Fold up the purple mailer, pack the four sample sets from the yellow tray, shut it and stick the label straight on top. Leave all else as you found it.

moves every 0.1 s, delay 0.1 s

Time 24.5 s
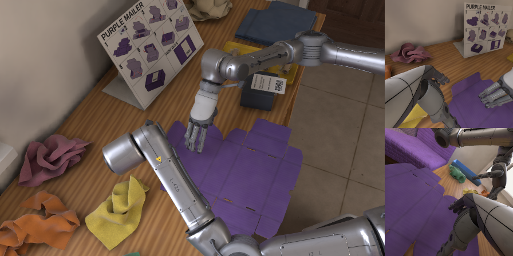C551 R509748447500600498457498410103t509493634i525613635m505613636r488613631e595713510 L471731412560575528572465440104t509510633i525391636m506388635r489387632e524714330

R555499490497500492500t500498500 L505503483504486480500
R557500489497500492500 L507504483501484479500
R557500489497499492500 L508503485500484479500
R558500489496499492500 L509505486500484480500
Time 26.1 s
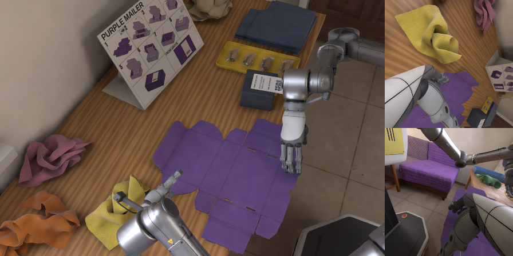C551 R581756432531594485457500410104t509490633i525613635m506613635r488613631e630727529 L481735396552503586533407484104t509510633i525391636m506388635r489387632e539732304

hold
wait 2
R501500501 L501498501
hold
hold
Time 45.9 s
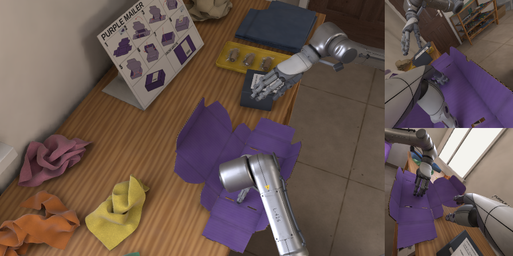C551 R567736476478597490411476462051t525583620i528648613m505654622r484640620e681725493 L540761409500600504455503411104t509510633i524388635m506387635r488387632e568733314

Rt501505495i500500499m500504496
Rt499497502i501497503m500473518r500491508
Rt499493500i502484513m500413520r503445525
Rt498488498i503476516m501387476r506397501
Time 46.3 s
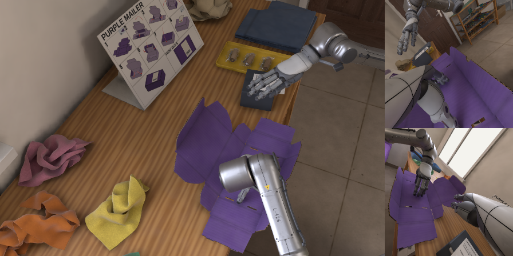C551 R567736476478597490411476462035t529601605i529648613m505657619r482653609e681725493 L540761409500600504455503411104t509510633i524388635m506387635r488387632e568733314

Rt498489497i502479512m501420436r507404448 Lm501496501
Rt499490499r507449438
Rt499496499i500496501 Lt500497501
Rt500498499i500501499
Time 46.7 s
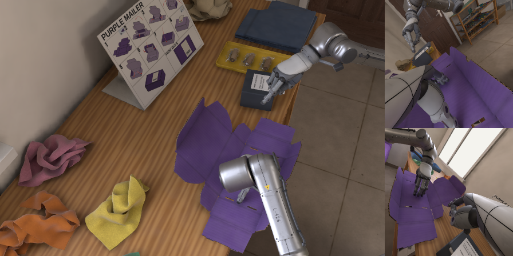C551 R567736476478597490411476462000t528589603i531620632m506543582r490540586e681725493 L540761409500600504455503411104t509510633i524388635m507387635r488387632e568733314

Ri500502499m500500498r500501494 Lt501496501
R489505503502497497500t500499500m500500498r500502495
R469515509504493493500t500500499
R454522512506489490500t500500499i501503498m500500498
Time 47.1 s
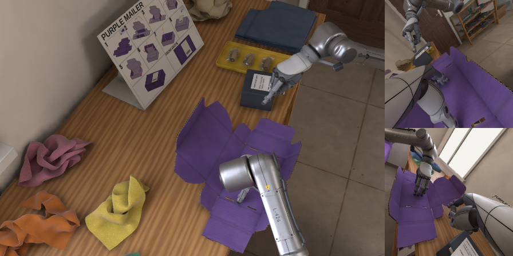C551 R566737476479597491411477461000t527585603i530615634m505544571r490540564e679724493 L540761409500600504455503411104t509510633i524388635m507387635r488387632e568733314

R452525512506488488500
R462525507506490491500 Lt501495501
R475528499504495495500 Lm500496502
R487531493
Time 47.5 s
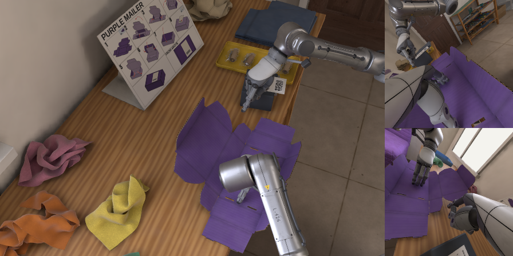C551 R549746481495600495416493446000t527585603i531614634m505544570r490541563e655717485 L540761409500600504456503410104t509510633i524388635m507387635r488387632e568733314

R493532490 Lt501494502
R499526489
R506516488 Lt501493502
R512506488
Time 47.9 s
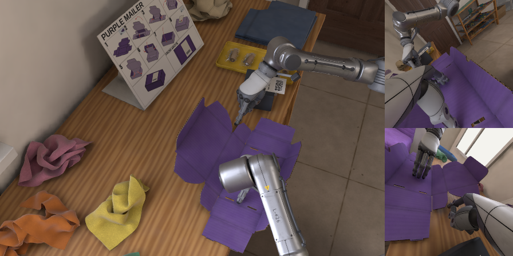C551 R545758477496600497417495445000t527585603i531614634m505544570r490541563e651721481 L540761409500600504455504411104t509510633i524388635m507387636r488387632e568733314

R516501490 Lm500497500
R517497491i502504497 Lt501494501
R517493493i502504497
R517491493i502505496 Lt501495501
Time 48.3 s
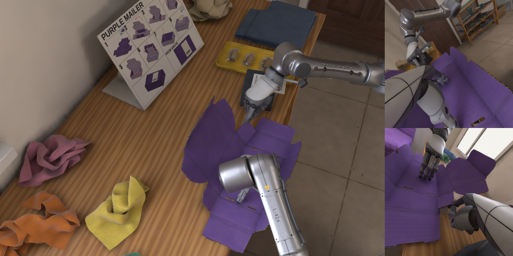C551 R551759473495600497416495446000t527585603i530615634m505544570r490541563e658725483 L540761409500600504455503411104t509510633i524388635m507387635r488387632e568733314

R516491491i502505496 Lt501496501
R515492489i502504496
R512494486i502504496
R509494484i501501497
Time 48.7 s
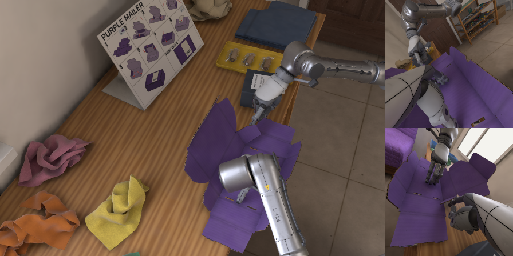C551 R557755470495600497416495445000t527585602i531619630m505544570r490541563e664726486 L540761409500600504455503411104t509510632i524388635m507387635r488387632e568733314

R505494482i501504497
R499493482501499498500i501501500
R492492484503499496500i500500501
R486491486504500494500i500498502 Lm500497501
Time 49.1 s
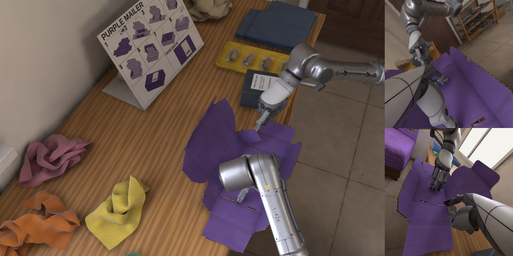C551 R560753464496600497416495445000t527585602i532622627m505544570r490541563e665726486 L540761409500600504455503411104t509510632i524388635m507387635r488387632e568733314

R483492488504500493500i500499501
R481495489504500493500i500499501 Lm500498501
R480497491504500494500
R480501492504500495500i500503499
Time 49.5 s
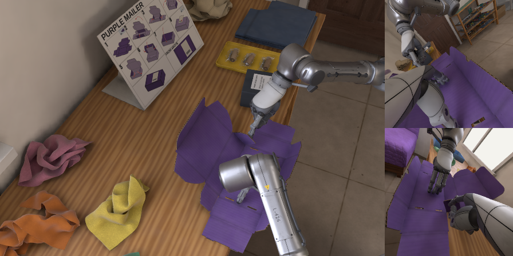C551 R554750458506600503417506445000t527585602i532619630m505544570r490541563e654721483 L540761409500600504455503411104t509511632i524388635m507387635r488387632e568733314

R482504494503500496500i500502500
R485506496502500498500
R487508497
R498505501499500502500i499499501
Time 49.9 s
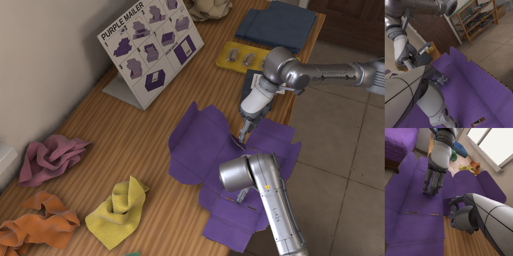C551 R547751456512599507417514445000t527585602i532619630m505544570r490541563e644717477 L540761409500600504455503411104t509511632i524388635m506387635r488387632e568733314

R515498507497500505500
R527496515495500509500
R528500520493500510500
R524505526493500510500 Lm500498502
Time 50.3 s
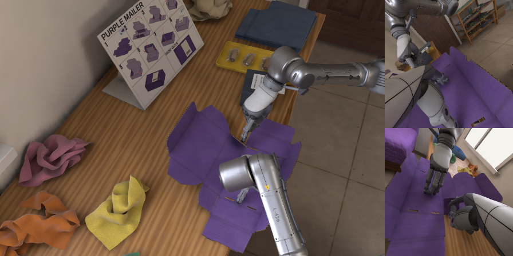C551 R551751458505600504417506445000t527585602i531618631m505544570r490541563e651721481 L540761409500600504455503411104t509511632i524388635m506387635r488387632e568733314

R520506531493500509500
R520501532494500507500
R522492532496500504500
R530488522497500503500 Lm500498501
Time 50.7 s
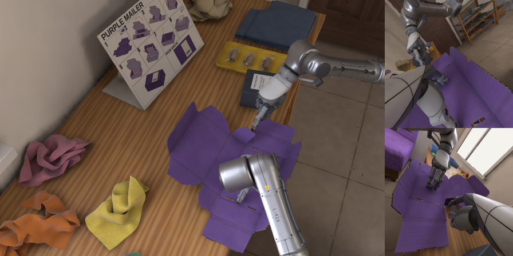C551 R559752469492600495417490445000t527585602i531618631m505544570r490541563e667726487 L540761409500600504455503411104t509511632i524388635m506387636r488387632e568733314

R542493504497500504500
R551499489496500505500
R555502482495500506500
R553504480495500506500
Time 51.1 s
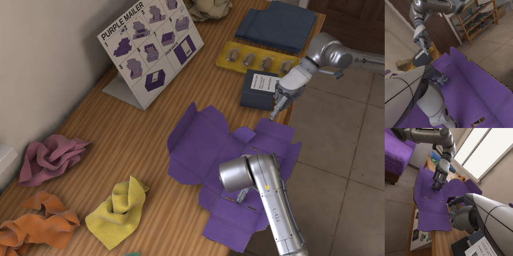C551 R575749472485598491418482446000t527585602i531618631m505544570r490541563e685728492 L540761409500600504455503411104t509511632i524388635m506387635r488387632e568733314

R550507478495500505500 Lm500498501
R543512473495499505500
R533519466495499505500
R520524465496499504500
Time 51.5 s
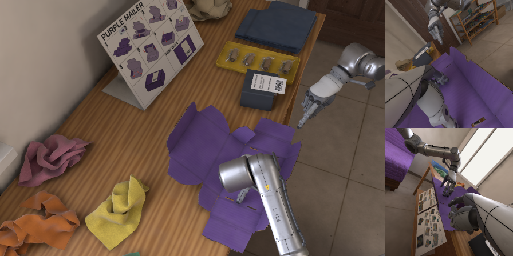C551 R595751463476596485420472447000t527585602i531618631m505544570r490541563e709733492 L540761409500600504455503411104t509511632i524388635m506387635r488387632e568733314

R507524472497500502500
R497522480498500501500
R489520486
R485515494
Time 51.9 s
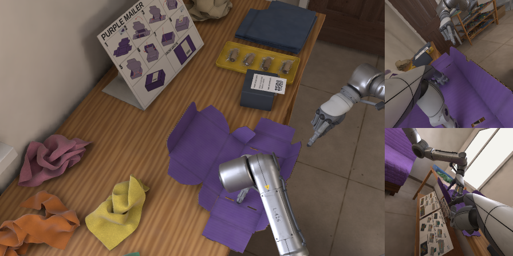C551 R599760451472594482421466448000t527585602i531618631m505544570r490541563e716742487 L540761409500600504455503411104t509511632i524388635m506387635r488387632e568733314

R485507500
R485499506
R484493510
R482492512
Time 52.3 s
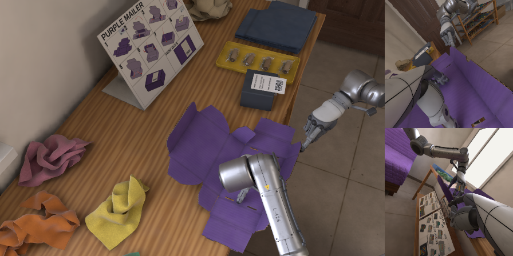C551 R594763451472594481421466448000t527585602i531618631m505544570r490541563e710745485 L540761409500600504455503411104t509511632i524388635m506387635r488387632e568733314

R480492511501500499500
R478493508503500496500
R477492504505500494500
R478490498506500492500i499502499 Lm500498501
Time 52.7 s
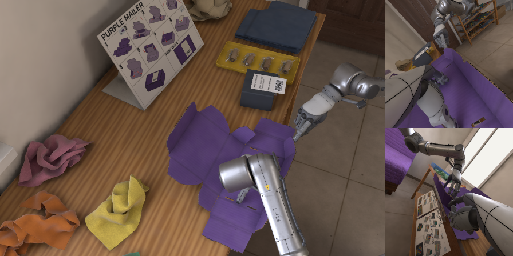C551 R586760455474595482421469447000t527585602i532618632m505544570r490541563e702741487 L540761409500600504455503411104t509511632i524388635m506387635r488387632e568733314

R479489493506501491500
R483487487507501490500
R488486484508500489500
R494486481508500489500i500502499
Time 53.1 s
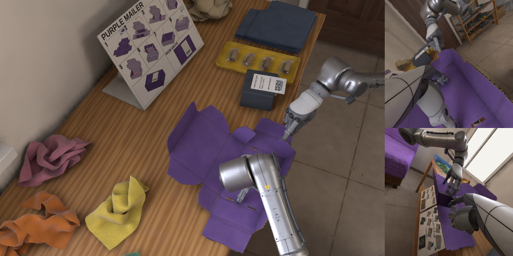C551 R578756454486599490418483446000t527585602i531618631m505544570r490541563e687736489 L540761409500600504455503411104t509511632i524388635m506387635r488387632e568733314

R498487481507501490500
R501488479507500490500i501502499 Lm500498501
R504490478507500490500
R506494478506500491500
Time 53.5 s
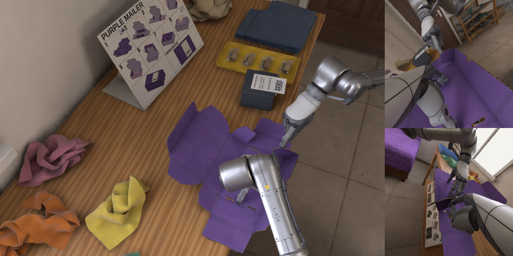C551 R578751446501600501416502445000t527585602i530618631m505544570r490541563e674729489 L540761409500600504455503411104t509511632i524388635m506387635r488387632e568733314

R507499481504500493500i501501500
R506503484502499496500
R506506486i502500500 Lm500499501
R505506490i502500500
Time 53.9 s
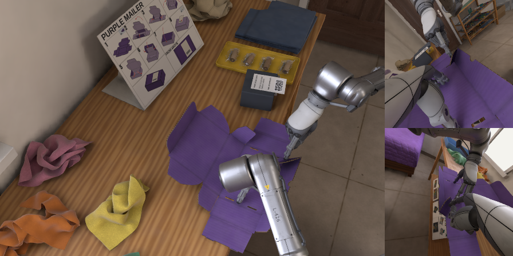C551 R581750439511599508417513446000t527585602i530620631m505544570r490541563e668726488 L540761409500600504455503411104t509511632i524388635m506387635r488387632e568733314

hold
hold
Ri501499501
Ri500499501
hold
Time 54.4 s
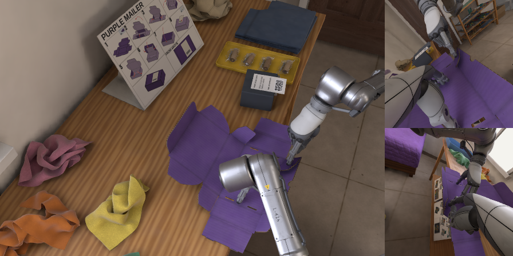C551 R582751436511599507417513445000t527585602i532620631m505544570r490541563e668727487 L540761409500600504455503411104t509511632i524388635m506387635r488387632e568733314

hold
R500501500i500499500
hold
hold
hold
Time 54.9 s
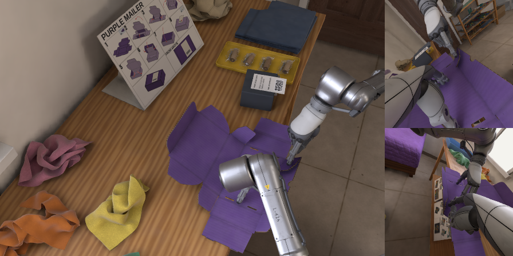C551 R582752436511599507417513445000t527585602i532619631m505544570r490541563e668727487 L540761409500600504455503411104t509511632i524388635m506387635r488387632e568733314

R497501513496500506500 Lm500499502
R494502527492500512500
R496505534489500516500
R499508532488500517500i500499500e542522502
